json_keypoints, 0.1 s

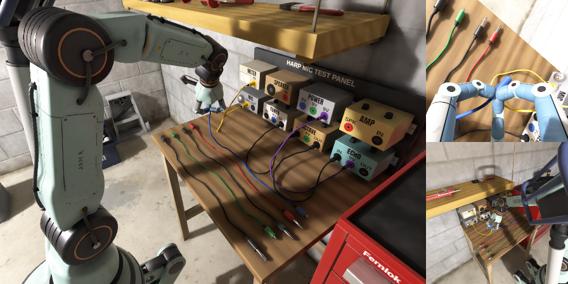R 462 219 124, 17 40 -90, 98 1 19, 2, tips 0 -10 132, 6 3 128, -8 6 132. Base. Camera 96 -428 535, 40 70 -60, 84 -53 -6
{"arm": {"points": [441.2, 171.3, 232.7, 450.8, 218.8, 122.4, 472.2, 219.1, 126.6], "thumb": [0.0, -9.9, 131.9], "index": [6.3, 3.2, 128.4], "middle": [-7.5, 6.3, 132.5]}, "base": [0.0, 0.0, 0.000]}

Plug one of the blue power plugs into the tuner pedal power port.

{"arm": {"points": [451.9, 141.1, 241.1, 479.2, 175.8, 129.1, 497.8, 169.8, 133.5], "thumb": [0.0, -4.2, 128.7], "index": [3.0, 1.8, 127.2], "middle": [1.4, -0.7, 125.4]}}
